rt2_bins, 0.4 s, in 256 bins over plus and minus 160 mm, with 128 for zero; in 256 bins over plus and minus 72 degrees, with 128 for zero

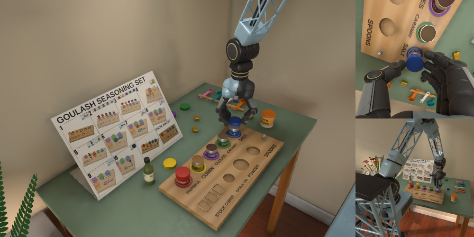R 612 -195 103, 0 0 -100, 90 44 0, 45, tips 0 -35 176, 30 31 178, 0 34 178, -30 31 178. Camera 166 518 686, 60 -55 -58, -70 -72 -5

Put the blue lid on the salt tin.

0 128 127 126 128 128 128 207 128 130 128 128 126 128 128 127 128 128 126 128
